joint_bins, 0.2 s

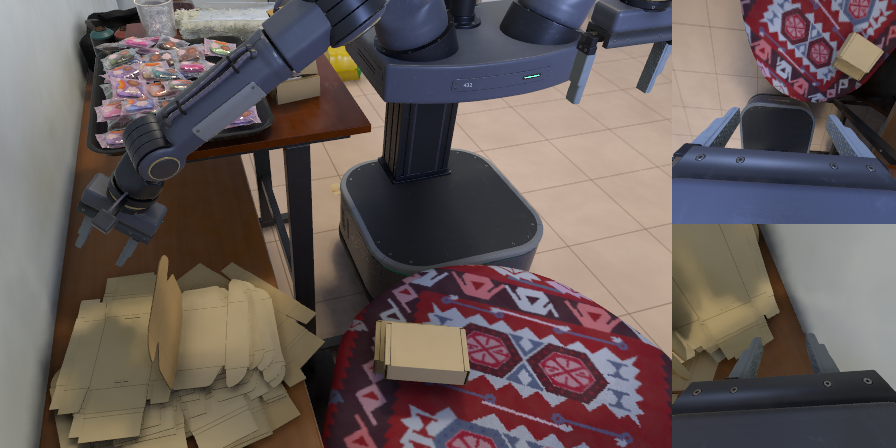R joints 30 74 -68 64 43 28 130, 322 -769 575, -15 -53 -84, -32 -77 55, 55. L joints -38 41 -8 91 -14 60 40, 445 -12 804, 0 0 -100, 0 -100 0, 110. Torso joints 344. Camera 1001 -589 1155, -72 22 -66, 28 96 0

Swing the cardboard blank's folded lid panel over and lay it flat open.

149 125 141 102 140 158 143 34 128 128 128 128 128 128 128 255 128
